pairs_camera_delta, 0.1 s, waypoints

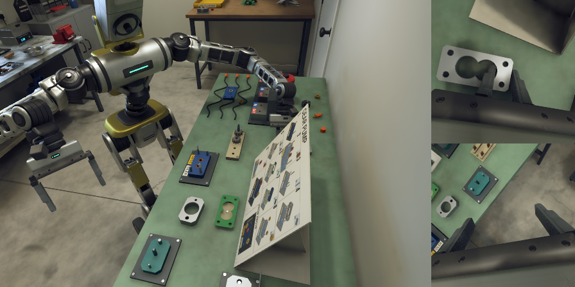R -340 122 653, 34 90 27, -79 43 -43, 110. L 264 7 1029, 1 98 18, -99 -1 11, 28. Base. Camera 1558, -6 -76 -65

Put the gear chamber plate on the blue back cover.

R: position x=-1 y=+0 z=+0 rotation rx=-0.3 ry=-0.3 rz=-0.1 | L: position x=+3 y=-5 z=+6 rotation rx=+0.7 ry=+8.2 rz=+6.9 grip=-10 | base forward=+0 left=+0 turn_left=+0.0
